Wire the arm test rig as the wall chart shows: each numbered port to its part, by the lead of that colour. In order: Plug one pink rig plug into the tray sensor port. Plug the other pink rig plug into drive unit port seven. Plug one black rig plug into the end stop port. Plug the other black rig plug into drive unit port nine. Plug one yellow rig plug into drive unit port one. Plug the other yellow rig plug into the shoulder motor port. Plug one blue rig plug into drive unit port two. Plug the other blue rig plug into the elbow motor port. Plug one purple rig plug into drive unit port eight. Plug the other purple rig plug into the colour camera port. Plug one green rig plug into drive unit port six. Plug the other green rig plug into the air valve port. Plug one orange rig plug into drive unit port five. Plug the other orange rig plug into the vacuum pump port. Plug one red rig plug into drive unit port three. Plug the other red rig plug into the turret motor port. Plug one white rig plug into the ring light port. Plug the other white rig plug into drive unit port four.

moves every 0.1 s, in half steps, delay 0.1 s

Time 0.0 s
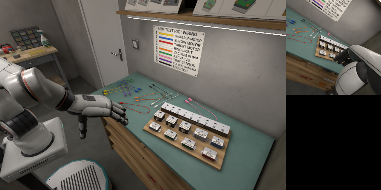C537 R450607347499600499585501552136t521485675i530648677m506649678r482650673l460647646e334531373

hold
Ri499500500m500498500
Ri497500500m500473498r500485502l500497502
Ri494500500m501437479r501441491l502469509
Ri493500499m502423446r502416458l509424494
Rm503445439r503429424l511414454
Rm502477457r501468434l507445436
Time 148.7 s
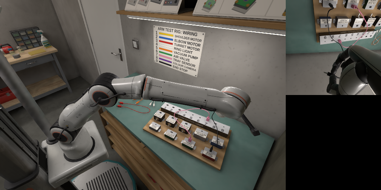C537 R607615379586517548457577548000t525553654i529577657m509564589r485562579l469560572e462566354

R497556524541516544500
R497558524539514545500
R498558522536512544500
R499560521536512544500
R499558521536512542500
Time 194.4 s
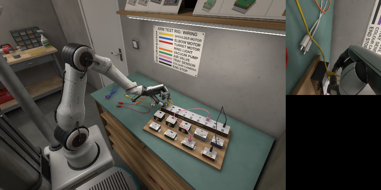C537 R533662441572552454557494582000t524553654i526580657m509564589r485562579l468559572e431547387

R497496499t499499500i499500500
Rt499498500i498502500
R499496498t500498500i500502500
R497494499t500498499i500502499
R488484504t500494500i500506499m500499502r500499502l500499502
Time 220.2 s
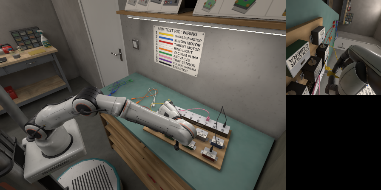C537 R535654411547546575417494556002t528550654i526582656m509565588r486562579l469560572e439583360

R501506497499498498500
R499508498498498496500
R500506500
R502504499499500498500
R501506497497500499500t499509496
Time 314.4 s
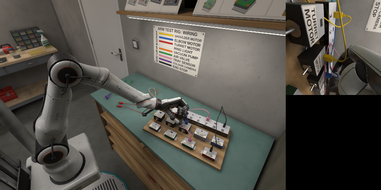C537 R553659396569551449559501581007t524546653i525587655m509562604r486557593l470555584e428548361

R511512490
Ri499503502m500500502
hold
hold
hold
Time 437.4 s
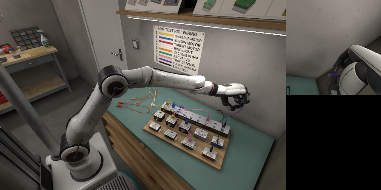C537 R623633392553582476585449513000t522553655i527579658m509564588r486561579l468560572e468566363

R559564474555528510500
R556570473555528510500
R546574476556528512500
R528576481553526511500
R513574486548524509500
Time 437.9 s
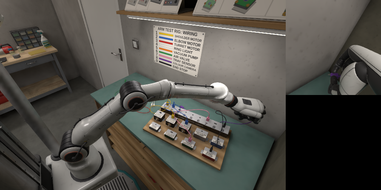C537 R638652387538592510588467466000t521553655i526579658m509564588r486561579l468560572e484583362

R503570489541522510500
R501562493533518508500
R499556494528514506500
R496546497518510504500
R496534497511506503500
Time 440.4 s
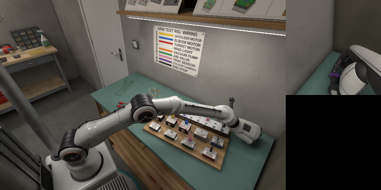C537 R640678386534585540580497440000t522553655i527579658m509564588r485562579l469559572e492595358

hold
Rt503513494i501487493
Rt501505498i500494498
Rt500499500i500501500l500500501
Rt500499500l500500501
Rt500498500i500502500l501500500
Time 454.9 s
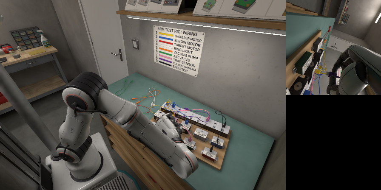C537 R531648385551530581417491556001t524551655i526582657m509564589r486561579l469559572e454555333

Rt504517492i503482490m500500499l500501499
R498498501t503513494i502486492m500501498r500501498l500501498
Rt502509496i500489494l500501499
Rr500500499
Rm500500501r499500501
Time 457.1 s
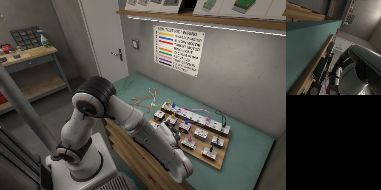C537 R530661385553532579418497557001t525550655i526581657m509564589r485562579l468560572e460558332

R500510500
R500508500
R497506499
R497506499
R497506499
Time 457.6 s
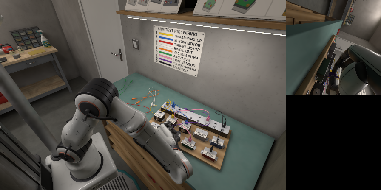C537 R530663385553531579418497557001t525550655i526581657m509564589r485562579l468560572e461559332

R500506500
R500508500t501512494i502488493
Rt503514494i503485492
R500500500t503517492i503482490
Rt504518492i504481489
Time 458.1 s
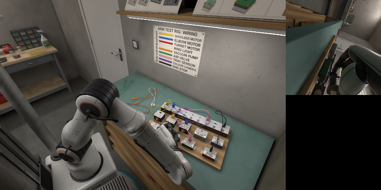C537 R530664385553531579418496557001t524551654i526582657m509564589r485562579l468560572e462559332

hold
hold
hold
hold
Rt503518491i501479488
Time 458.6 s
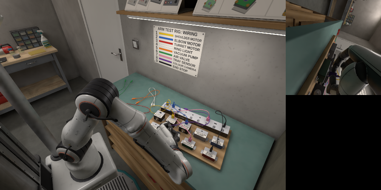C537 R530664386553532579418496557000t525552654i529582657m509564589r485562579l468560572e462559332

R503502496t503519490i501478486
R504500495i503478487
R503502496t503519490i504479488
R503504496t503521489i505478487
R504506498
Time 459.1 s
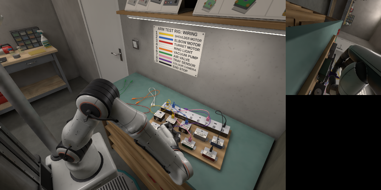C537 R530664385553532579418496557001t526551655i526582657m509564589r485562579l468560572e462560332

R504506500t502520489
R500508500
R497510499
R499510498
R504510498
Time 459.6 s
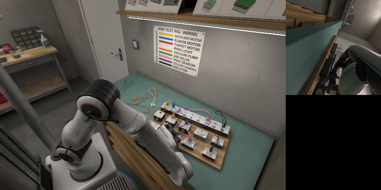C537 R530665385553532579418496557000t526551655i525582657m509564589r485562579l468560572e463560331

R504512500
R500500500500500500500
hold
hold
hold
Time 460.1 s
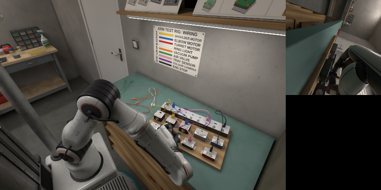C537 R530665385553532579418496557000t526551655i525582657m509564589r485562579l468560572e463560331

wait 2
R500494500
R499490498500500500500
R499486498
R499484498
R498488501t500517491i504482490r500500499
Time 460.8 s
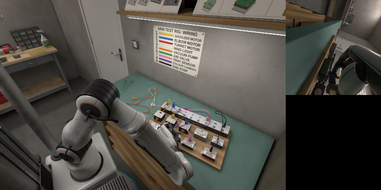C537 R530664385553532579418496557001t526551655i525582657m509564589r485562579l468560572e462559331

R498490501t500513493i503486493m500501498r500501498l500501499
R498492501t499509495i502489495m500501499
Rr500500499l501500500
Rm500500501r500499500
hold
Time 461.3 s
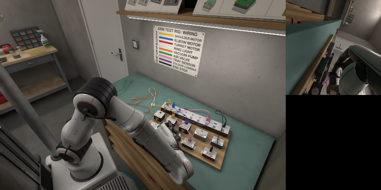C537 R530662385553532579418496557001t524551654i526582657m509565587r485562578l468560571e460558332

R500500500
R498502501501500502500
R497506504503500505500
R497508504504500507500
R497508504505500506500
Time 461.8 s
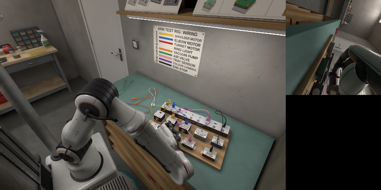C537 R530663385552532579418493557001t524550654i526582657m509565588r486561579l469560571e461559332

R496506502
R498506501
R498506501
R498506501
R498506501
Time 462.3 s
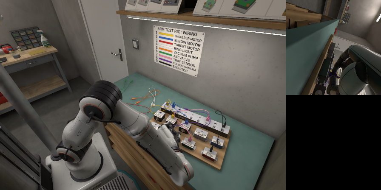C537 R530664386551532580418490557001t524550654i526582657m509565588r486561579l469560571e464561331

R500506500t503512495i502488494m500499501r500500501
Rt504514494i503486492
R498504501t504516493i503483491
R498504501t504518491i504482489
Rt504520490i504480488
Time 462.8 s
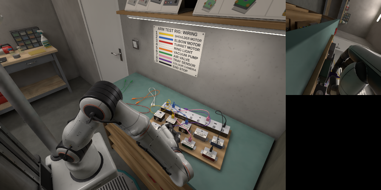C537 R530665386551532580418490557001t523551654i525582657m509564589r486561579l469560572e464561331

Rt505521489i504479487
Rt504520490
hold
R500502500
R500504500
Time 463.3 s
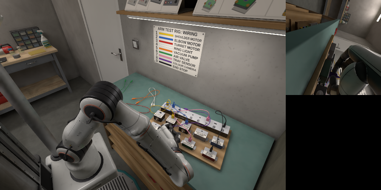C537 R530665385551532580418490557001t523551654i525582657m509564589r486561579l469560572e464561331

R501506502
R499508503
R498510501
R497510499
R499512498
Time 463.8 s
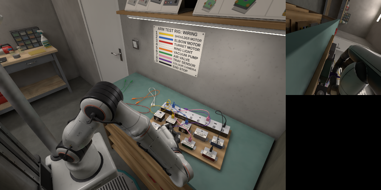C537 R530666385551532580418490557000t523551654i525582657m509564589r486561579l469560572e465562331

R502514499
R503514501
R500500500
hold
hold
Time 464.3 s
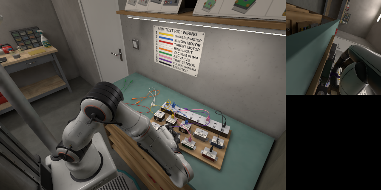C537 R530666385551532580418490557000t523551654i525582657m509564589r486561579l469560572e465562331

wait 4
R500502500
R500506500
R502508499
R504508498t504520490
R504510500
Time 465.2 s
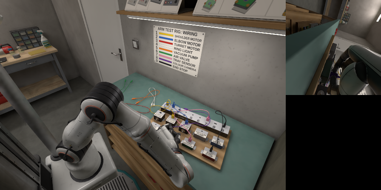C537 R530666385551532580418490557000t523552654i525583657m509564589r486561579l469560572e465562331

hold
R501510502
R498510501
R498510501
hold
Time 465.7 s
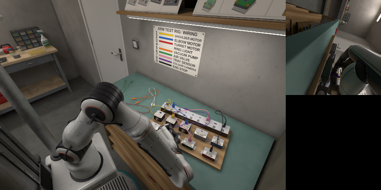C537 R530666385551532580418490557000t521552654i525583657m509564589r486561579l469560572e465562331

R499510498
R503510496
R503510496
hold
R500510500
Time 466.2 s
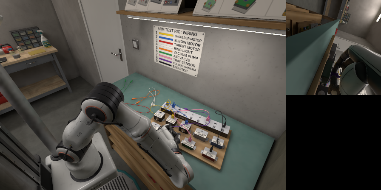C537 R530666385551532580418489557000t521552654i525583658m509564589r486561579l469560572e466562330

R498510501
R499510503
R501510502
R503510501
R505508497
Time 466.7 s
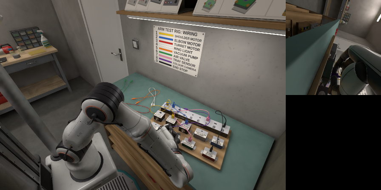C537 R530667385551532580418490557000t521552654i525583658m509564589r486561579l469560572e466562331

hold
hold
R502504499
R502498499
R502494499
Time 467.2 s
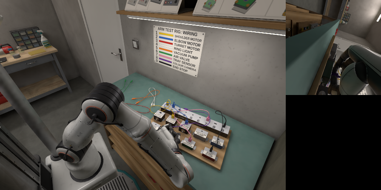C537 R530667385551532580418490557000t521552654i525583658m509564589r486561579l469560572e466562330

R502490499
R499488498
R499486498
R497488499
hold
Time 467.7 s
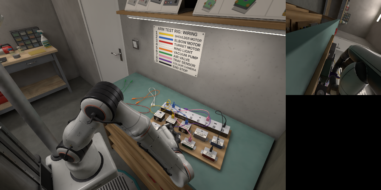C537 R530665385551532580418490557000t524551654i525583657m509564589r486561579l469560572e465562331

Rt502519490i504480488r500500499
Rt502515492i503484491m500501499r500501499
Rt501510495i501488494m500501498r500501498l500500499
Rt502510495i498487493m500501499r499501499
Rt503509496i502489494
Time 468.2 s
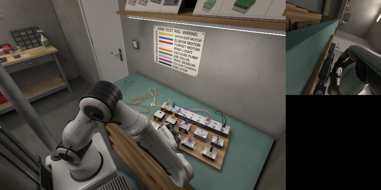C537 R530665385551532580418490557001t522551654i526583657m509565588r486562578l468560571e464561331

R497500499l501500501
Ri502489495m500499501r500500501
hold
hold
hold
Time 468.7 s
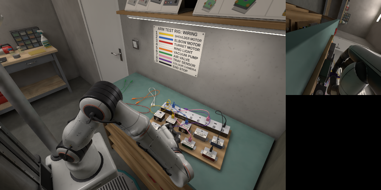C537 R530665385551532580418490557001t523551654i526582657m509564589r485562579l468560572e464561331

hold
R498496501
R498494501
R498494501
R498494501
hold
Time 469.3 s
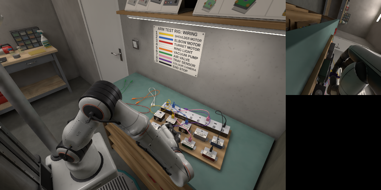C537 R530664385551532580418490557001t523551654i525582657m509564589r485562579l468560572e464561331

hold
hold
hold
hold
R498496501
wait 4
R496498502497500499500
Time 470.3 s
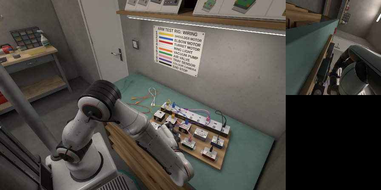C537 R530663385551532580418490557001t523551654i525582657m509564589r485562579l468560572e463560331

R493496504496500497500t501510496
R493494504496500497500
R495494503496500497500
R495496503495500496500
R493496504
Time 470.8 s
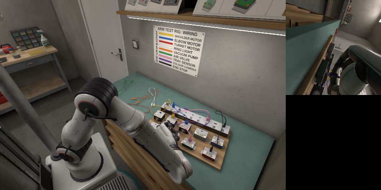C537 R529663386552533579418494557001t522551654i525582658m509564589r485562579l468560572e461559332

R492496502496500497500
R494498501496500497500
R496500502
R498502501
hold
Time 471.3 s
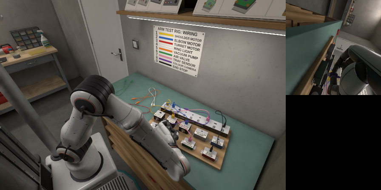C537 R528663387553534578418497557001t522551654i525582658m509564589r485562579l468560572e459557333

R499502498
R499504498
hold
R498502501
R498502501
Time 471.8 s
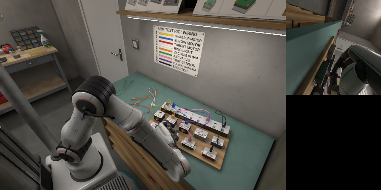C537 R528664386553534578418497557001t522551654i525582658m509564589r485562579l468560572e459558333

R498504501
R499502498
R501500497
R504498498
R505498497
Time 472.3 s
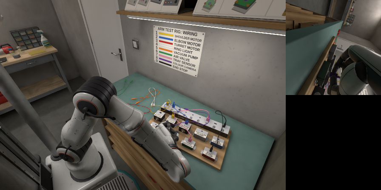C537 R528664386553534578418497557001t522551654i525582658m509564589r485562579l468560572e460558333

R505498497
R503498496
R503498496
R507498496
R509500495
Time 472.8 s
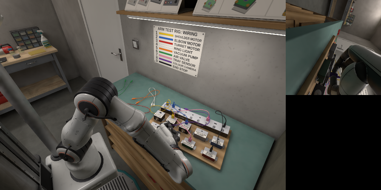C537 R530664385553534578418497557001t522551654i525582658m509564589r485562579l468560572e461559332

R509500495
R507498496
R507498496
hold
R496498502
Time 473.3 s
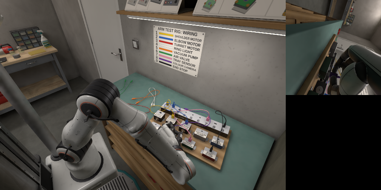C537 R532664384553534578418496557001t522551654i525582658m509564589r485562579l468560572e462560332

R491498505
R488498504
R488498504
R488498504
R491498505
